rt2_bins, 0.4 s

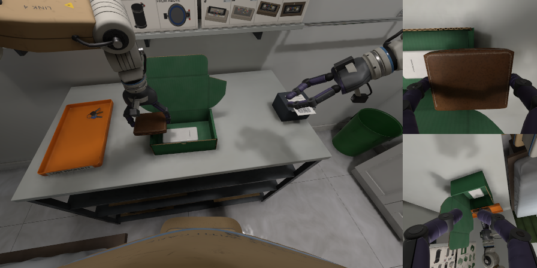R 428 -252 1016, 12 70 -70, -95 29 13, 20, tips 0 -18 146, 0 18 147. L 450 174 895, -1 1 -100, -12 99 1, 102, tips 0 60 146, 0 -59 147. Base. Head 0 54. Camera 99 -2 1312, 58 0 -81, 0 -100 0

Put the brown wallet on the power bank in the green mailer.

0 128 128 128 128 128 128 215 128 128 128 128 128 128 139 62 122 129 128 126 79 128 128 128 128 127 128 128 128 128 128 128
